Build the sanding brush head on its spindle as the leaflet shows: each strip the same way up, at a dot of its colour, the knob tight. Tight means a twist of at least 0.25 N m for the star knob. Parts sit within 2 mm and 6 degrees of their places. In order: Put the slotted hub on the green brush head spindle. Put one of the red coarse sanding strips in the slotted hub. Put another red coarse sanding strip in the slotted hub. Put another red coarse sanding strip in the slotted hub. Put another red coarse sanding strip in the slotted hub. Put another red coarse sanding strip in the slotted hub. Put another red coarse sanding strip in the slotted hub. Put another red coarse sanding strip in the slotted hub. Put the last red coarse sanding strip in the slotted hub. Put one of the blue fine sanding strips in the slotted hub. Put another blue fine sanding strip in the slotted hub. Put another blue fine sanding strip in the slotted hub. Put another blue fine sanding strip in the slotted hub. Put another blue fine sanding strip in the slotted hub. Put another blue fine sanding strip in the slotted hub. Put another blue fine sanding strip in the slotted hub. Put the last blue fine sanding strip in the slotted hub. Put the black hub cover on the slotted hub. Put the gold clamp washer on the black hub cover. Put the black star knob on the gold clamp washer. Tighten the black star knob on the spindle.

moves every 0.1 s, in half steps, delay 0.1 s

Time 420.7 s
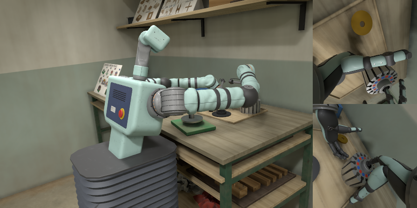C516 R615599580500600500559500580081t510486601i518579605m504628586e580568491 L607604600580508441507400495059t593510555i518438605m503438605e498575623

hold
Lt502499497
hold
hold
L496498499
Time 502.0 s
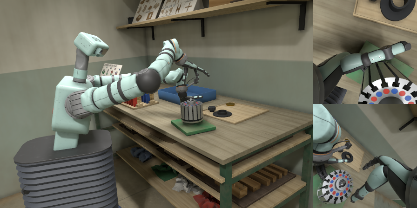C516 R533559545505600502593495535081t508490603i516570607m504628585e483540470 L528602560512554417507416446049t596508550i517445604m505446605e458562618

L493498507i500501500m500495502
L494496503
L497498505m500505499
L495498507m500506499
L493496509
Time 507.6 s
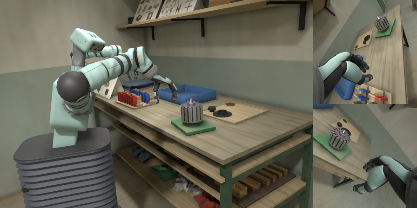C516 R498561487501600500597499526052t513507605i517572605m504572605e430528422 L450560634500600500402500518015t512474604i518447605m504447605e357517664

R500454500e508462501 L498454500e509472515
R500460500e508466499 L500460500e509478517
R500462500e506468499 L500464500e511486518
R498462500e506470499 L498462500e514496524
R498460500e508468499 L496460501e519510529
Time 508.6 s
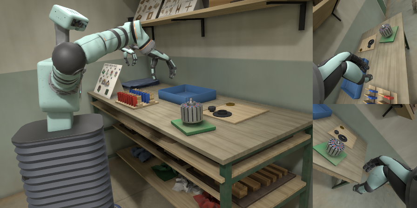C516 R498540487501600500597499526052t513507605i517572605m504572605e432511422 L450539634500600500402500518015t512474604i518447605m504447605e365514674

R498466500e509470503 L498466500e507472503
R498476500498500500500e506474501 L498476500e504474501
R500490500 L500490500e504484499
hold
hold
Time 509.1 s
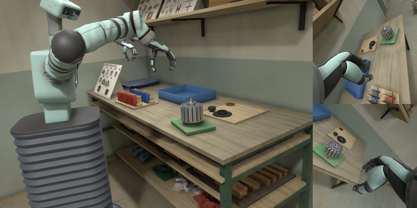C516 R498533487500600499597500526052t513507605i517572605m504572605e434505422 L450533634500600500402500518015t512474604i518447605m504447605e366507674

L498494500500500500500
hold
hold
R497502494500496500500
R500512488500490500500 L498496500
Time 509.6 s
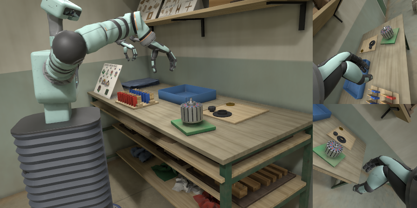C516 R498533487500600500597500526052t513507605i517572605m504572605e433505422 L450533634500600500402500518015t512474604i518447605m504447605e366507674

R503528479502480500500
R503544471502470502500
R503560461500460502500
R506572452500452500500
R507576448500448498500
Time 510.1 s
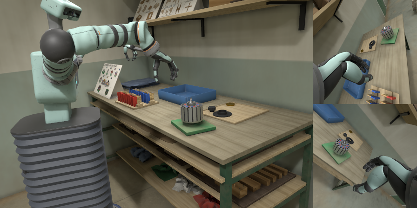C516 R500546480499600500586501552052t513507605i517572605m504572605e424502419 L450533634500600500402500518015t512474604i518447605m504447605e366507674

R509576448500448498500
R508570454500452498500
R506558462500460500500
R501540473500470500500
R499522484500480498500
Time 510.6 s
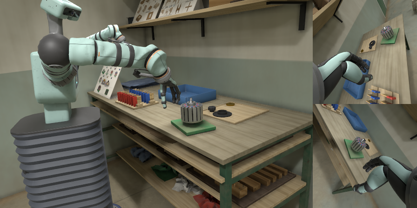C516 R502565468499600501559500581052t513507605i517572605m504572605e426507418 L451533634500600500402500518015t512474604i518447605m504447605e366507674

R499508492
R498500498
hold
hold
hold
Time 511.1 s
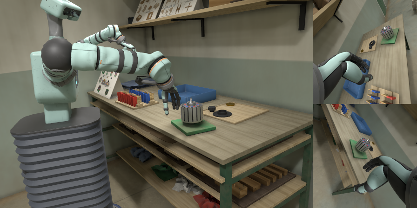C516 R503568466500600501551500586052t513507605i517572605m504572605e427509418 L450533634500600500402500518015t512474604i518447605m504447605e366507674

hold
B502499500
B509493502
B519485504
B530477505
B538470506
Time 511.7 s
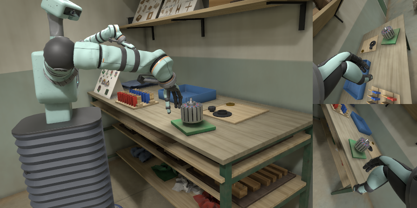C516 R506567466501600500551500586052t513507605i517572605m504572605e433509416 L453532633501600500402501518015t512474604i518447605m504447605e370508672

B544466508
B546465509
B545466508
B540469507
B533474506
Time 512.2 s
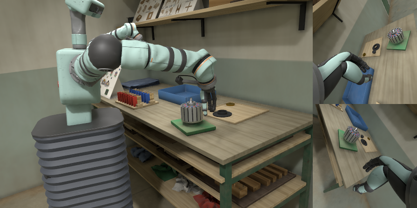C516 R542569456499600501548500588052t513507605i517572605m504572605e469509405 L483533622500600500401500515015t512474604i518447605m504447605e398507659

B524481504
B513490502
hold
hold
hold
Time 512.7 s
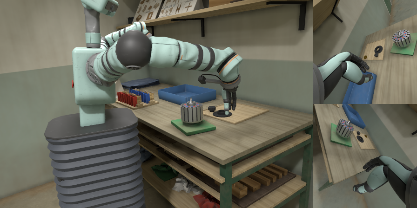C516 R553569453499600501547500588052t513507605i517572605m504572605e478508402 L492532618500600501401499514015t512474604i518447605m504447605e404506655

hold
hold
hold
hold
hold
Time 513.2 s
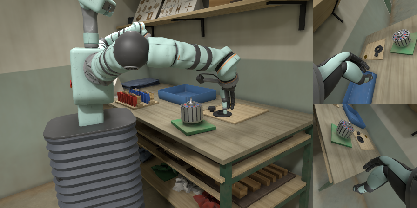C516 R552569454500600501547500588052t513507605i517572605m504572605e479509402 L492533619500600500401500514015t512474604i518447605m504447605e405508656

hold
hold
E507502
E527508
E558516
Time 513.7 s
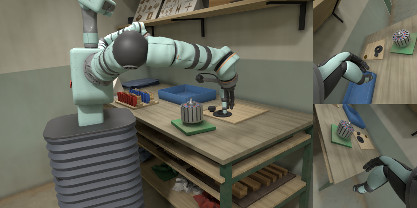C516 R551568454500600501547500588052t513507605i517572605m504572605e478509402 L491532619500600500401500514015t512474604i518447605m504447605e405507655

E590525
E619533
E638538
E646540
E642539
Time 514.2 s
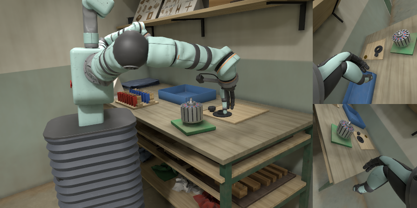C516 R551568454500600501547500588052t513507605i517572605m504572605e478509402 L491532619500600500401500514015t512474604i518447605m504447605e405507655

E627535
E601528
E568519
hold
hold
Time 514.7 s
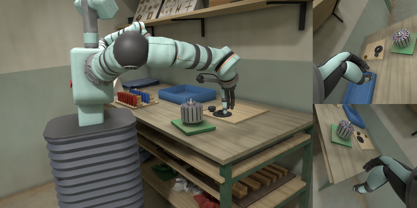C516 R552568454500600501547500588052t513507605i517572605m504572605e478509402 L491532619500600500401500514015t512474604i518447605m504447605e405507655

hold
hold
hold
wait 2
Le506512503
Le514526506
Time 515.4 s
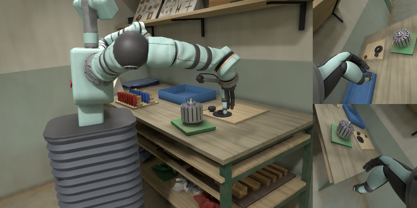C516 R552568454500600501547500588052t513507605i517572605m504572605e478509402 L491532619500600500401500514015t512474604i518447605m504447605e405507655

Le521542509
Le525548509
hold
hold
hold
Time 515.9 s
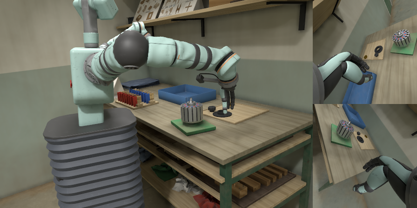C516 R552568454500600501547500588052t513507605i517572605m504572605e478509402 L491533619500600500401500513015t512474604i518447605m504447605e409516657

hold
hold
L492504506500504500500
L485514515500508500500e482516500
L476530527500512500500e462530502
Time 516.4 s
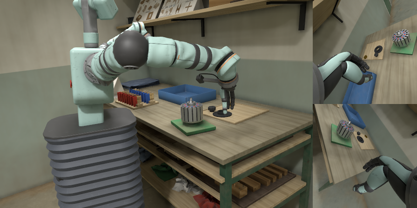C516 R552568454500600501547500588052t513507605i517572605m504572605e478509402 L491533620500600500401500515015t512474604i518447605m504447605e408516657

L466544538500518500500e455548501
L454554549500524500500e453584498
L447562558500528500500
L447566562501528502500
L448568560501528502500
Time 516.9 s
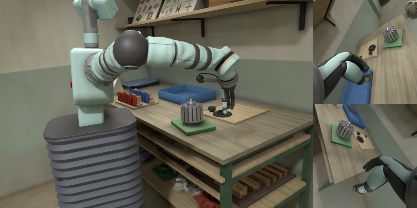C516 R552568454500600501547499588052t513507605i517572605m504572605e478509402 L481546631501600500406501533015t512474604i518447605m504447605e396534656

L449568557501530502500
L449566557503530501500
L450566559503530501500e478552476
L450568559501530502500e483544477
L450568559501530502500e486532482
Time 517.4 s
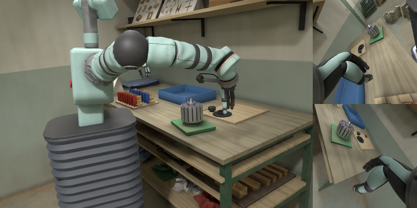C516 R552568454500600501547500588052t513507605i517572605m504572605e478509402 L467565648501600500418501558015t512474604i518447605m504447605e386554649

L449566557501530502500e490524485
L452564555501528502500
L457560550503526501500
L464552539503522501500
L474542528501516502500
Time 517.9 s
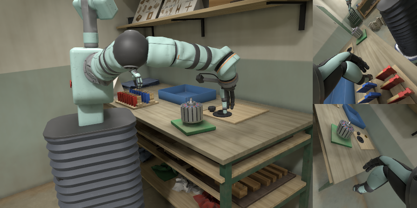C516 R552568454500600501547500588052t513507605i517572605m504572605e478509402 L453584663501600499437501577015t512474604i518447605m504447605e383560645

L486532516
L496522505501504502500
L499512498
hold
hold
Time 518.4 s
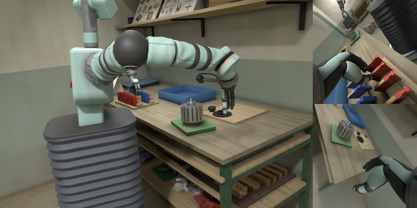C516 R552568454500600500547500588052t513507605i517572605m504572605e478509402 L450593667500600499443500582015t512474604i518447605m504447605e384563644

hold
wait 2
L500496500
L501496502
hold
hold
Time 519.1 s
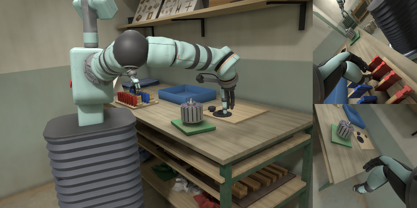C516 R552568454500600500547500588052t513507605i517572605m504572605e478509402 L450592668500600500443500582015t512474604i518447605m504447605e384563644

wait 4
L497504499
L496512497
L498520496502498499500e505524488
L499526498
L497522499
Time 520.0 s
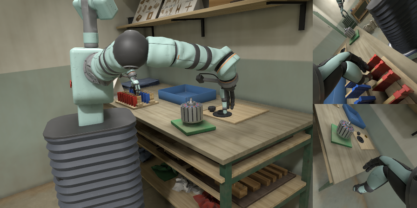C516 R552568454500600500547500588052t513507605i517572605m504572605e478509402 L450596667500600500443500582015t512474604i518447605m504447605e385565643

L499514498
L499506498
hold
L497498499
hold
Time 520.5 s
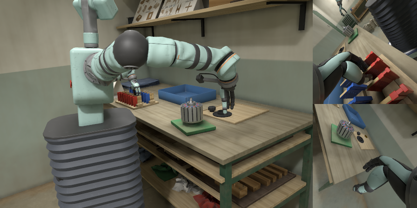C516 R552568454500600500547500588052t513507605i517572605m504572605e478509402 L450600667500600500442500582015t512474604i518447605m504447605e385568641

hold
hold
Lt500496500i500505500m500505500
hold
Li500505500m500505500
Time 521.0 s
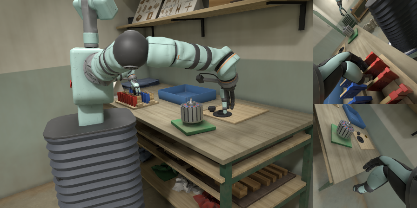C516 R552568454500600500547500588052t513507605i517572605m504572605e478509402 L450600667500600500442500582014t512474604i518447605m504447605e385568641

Lt500496500i500506500m500505500
Li500505500m500505500
Lt500498501i500506500m500506500
Lt500497499i500503499m500501499
Lt501491497i500505497m500502498
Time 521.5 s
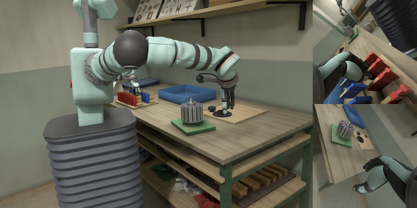C516 R552568454500600501547500588052t513507605i517572605m504572605e478509402 L450600667500600500442500582004t512471605i518454606m504455606e385568641

Lt502486494i499508495m500503497
Lt502486495
L497494499t502485495i499510496m500505498
L499488498t501486495
L499482498
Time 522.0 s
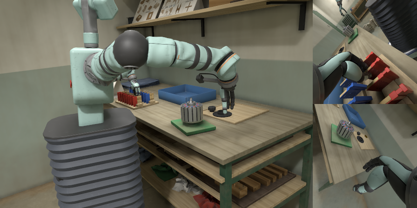C516 R552568454500600500547500588052t513507605i517572605m504572605e478509402 L450600667500600500442500582002t513469604i518454605m503454605e385568641

L497478499
L497478499
L497484499
L498490501
hold
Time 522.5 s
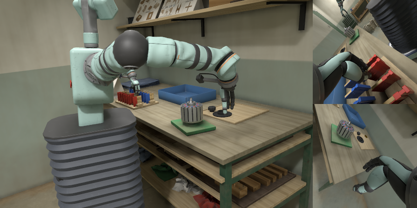C516 R552568454500600500547500588052t513507605i517572605m504572605e478509402 L450595667500600500442500582002t513469604i518454606m503454605e384565643

L499496498
hold
hold
L497488499
L497474499
L499452498
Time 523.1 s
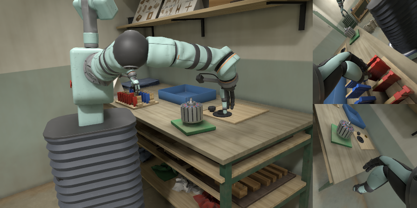C516 R552568454500600501547500588052t513507605i517572605m504572605e478509402 L450594667500600500442500582002t512469604i518454606m503454605e384564643

L503432496e496462518
L509420486e500456521
L518416474500502500500e503452523
L536430456500504500500
L550450441
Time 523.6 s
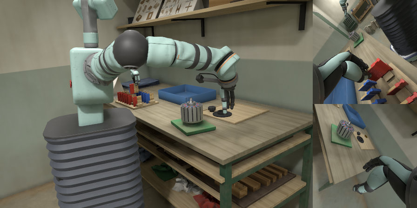C516 R551568454500600500547500588052t513507605i517572605m504572605e478509402 L452576664500600501443499582002t512469604i518454606m503454605e383553648

L559472432497504499500
L563488428497506499500
L564494425499506498500e556514507
L566494424499504498500e561518504
L567496421499504498500e565516504
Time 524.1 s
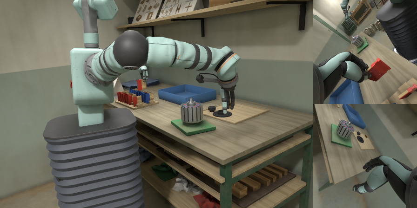C516 R552568454500600500547500588052t513507605i517572605m504572605e478509402 L471569644499600501447499585002t512469604i518454606m503454606e397551653

L567496421499506498500e572514503
L570494422499506498500e576516498
L570494422499506498500e582516493
L568496423498506496500
L568496423498504496500
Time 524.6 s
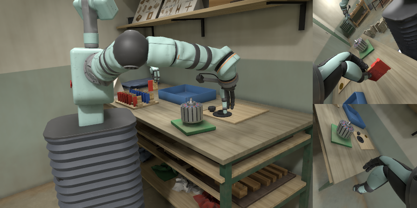C516 R552568454500600500547500588052t513507605i517572605m504572605e478509402 L488568625499600501451499587002t512469604i518454606m503454606e414553653

L567494421499504498500
L567494421499506498500e591514467
L568494423499506498500e592514460
L568496423499504498500e587508456
L569496420501504497500e585504450
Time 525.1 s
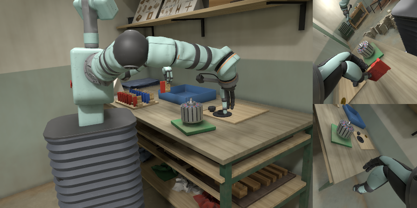C516 R552568454500600500547500588052t513507605i517572605m504572605e478509402 L509568602499600500456499590002t512469604i518454606m503454606e443556644

L569494420501506497500e584502444
L567494421499506498500
L568494423499506498500
L568494423500506496500
L565496422500504496500
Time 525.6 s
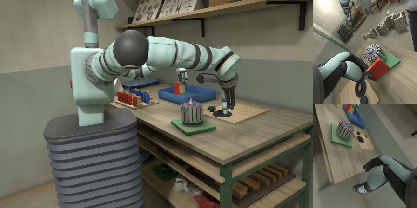C516 R552568454500600500547500588052t513507605i517572605m504572605e478509402 L529567581499600500461499592002t512469604i518455606m503454606e464554628

L565496422499504498500
L566494424499506498500e560480413
L562494429501506497500
L554496435501504497500
L543504448
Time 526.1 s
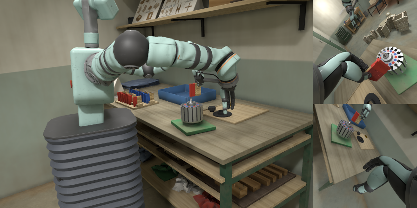C516 R552568454500600501547500588052t513507605i517572605m504572605e478509402 L547566561499600500465499594002t512469604i518455606m503454606e480547607

L530514463501502497500
L516520480
L504518491
L497512499
hold
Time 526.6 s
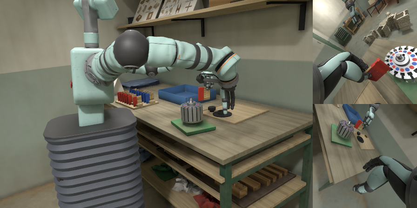C516 R552568454500600501547500588052t513507605i517572605m504572605e478509402 L554571554500600501466499594002t512469604i518455606m503454606e482546600

hold
hold
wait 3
L495496503
hold
hold
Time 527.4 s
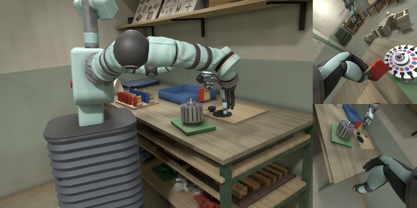C516 R552568454500600501547500588052t513507605i517572605m504572605e478509402 L553571554500600501466499594002t512469604i518455606m503454606e482546600

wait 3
Li499511495m501506497
hold
hold
L494498501495502496500
L491502500492502493500
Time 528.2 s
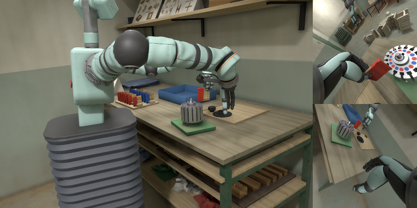C516 R552568454500600501547500588052t513507605i517572605m504572605e478509402 L553571554500600501466499594002t512469604i519455605m504454605e482546600

L492506502
L496506502
L498508501
L498508501t502486496
L496508502
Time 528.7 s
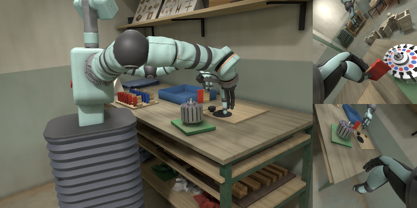C516 R552568454500600501547500588052t513507605i517572605m504572605e478509402 L553573554503600497467504594002t512469604i519455605m504454605e480550601

L496510502
hold
L494506501t505485495i498509497m500505498
hold
hold
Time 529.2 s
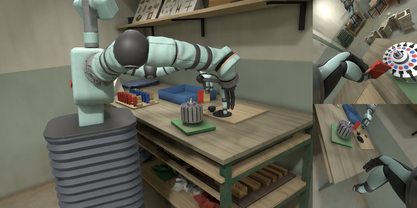C516 R552568454500600501547500588052t513507605i517572605m504572605e478509402 L553575554503600497467504594002t511470605i518457605m504454605e480550601

L495496498i499507497
L495488498
L494482501
L496478502t505484494
L496484502
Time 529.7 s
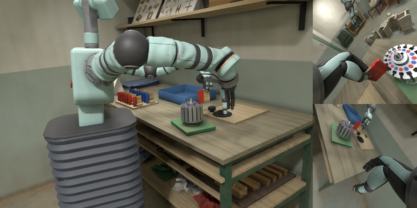C516 R552568454500600501547500588052t513507605i517572605m504572605e478509402 L553572554503600497467504594002t513470605i517455606m504455605e480550602

L496492502
Li500511495
hold
Lt502486494
hold
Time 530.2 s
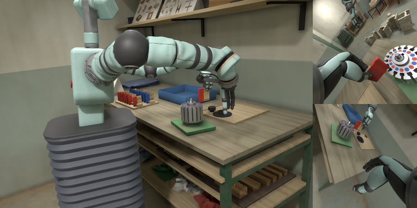C516 R552568454500600501547500588052t513507605i517572605m504572605e478509402 L553571554503600497467504594002t514469604i517454606m504455605e481549602

hold
hold
L496498502501502497500
L496498502501506497500
L496500502500510496500
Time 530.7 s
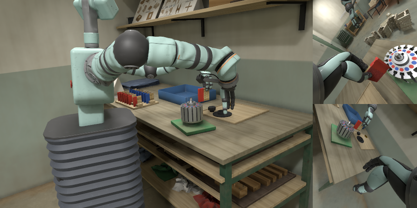C516 R552568454500600501547500588052t513507605i517572605m504572605e478509402 L553571554504600498468504595002t514469604i517454605m504455605e480549602

L496500500502512495500t501486495i499511496
L494500501501510497500
L496498502501508497500
L496498502
hold
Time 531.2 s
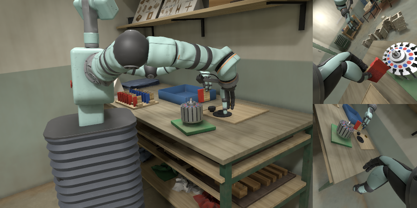C516 R552568454500600501547500588052t513507605i517572605m504572605e478509402 L552572554507600498477504597002t513469604i516455606m504455605e481549601

hold
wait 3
L496496502495500503500
L497496504491500505500
L499500503493500504500
L498506501
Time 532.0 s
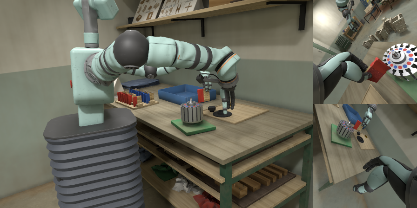C516 R552568454500600501547500588052t513507605i517572605m504572605e478509402 L552572554505600495477506597002t513469604i516455606m504455605e481549601

L496508502
L496508502
L496508502
L496508502
hold
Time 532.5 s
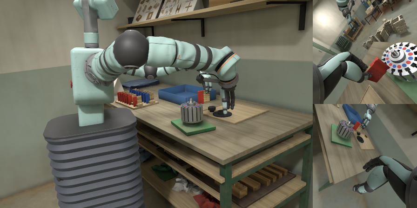C516 R552568454500600501547500588052t513507605i517572605m504572605e478509402 L553575554504600493477507597002t513469604i516455606m504455605e480550600

hold
Lt500486495m500503499
hold
L496498502
L496506502
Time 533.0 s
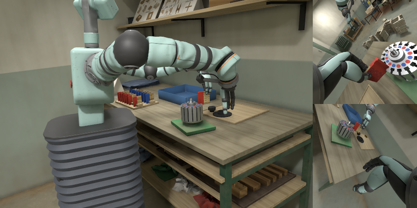C516 R552568454500600501547500588052t513507605i517572605m504572605e478509402 L553576554504600493477507597002t512469604i516455606m504455606e480551600

L496516502
L496528502
L496538502
L496544502500498500500
L496542502
